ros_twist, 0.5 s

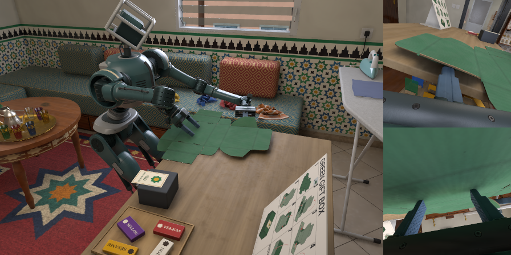R 389 -16 18, 79 4 -62, -5 100 0, 80. L 608 162 23, 24 -97 -8, -97 -24 -1, 0. Base. Camera 892 -1221 725, -35 81 -47, 92 39 -2

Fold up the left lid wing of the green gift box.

right_twist: {linear: {x: 0.000, y: 0.000, z: 0.000}, angular: {x: 0.00, y: 0.00, z: 0.00}}
right_gripper: {position: 0.080}
left_twist: {linear: {x: -0.013, y: -0.035, z: 0.050}, angular: {x: 0.00, y: 0.01, z: -0.18}}
left_gripper: {position: 0.000}
cmd_vel: {linear: {x: 0.000, y: 0.000}, angular: {z: 0.000}}
